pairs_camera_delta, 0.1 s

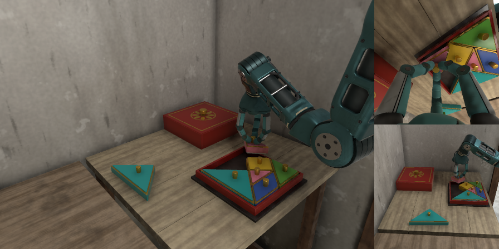R 202 41 835, 3 90 43, -41 40 -82, 10, tips 0 -14 152, 11 6 153, -11 7 152. Base. Camera 489, -3 -91 -42

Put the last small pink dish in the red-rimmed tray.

position x=+0 y=+5 z=+1 rotation rx=+0.2 ry=+0.0 rz=-0.2 grip=-10 thumb thumb_x=+0 thumb_y=+9 thumb_z=-4 index index_x=-11 index_y=-7 index_z=-6 middle middle_x=+10 middle_y=-6 middle_z=-5 | base forward=+0 left=+0 turn_left=+0.0
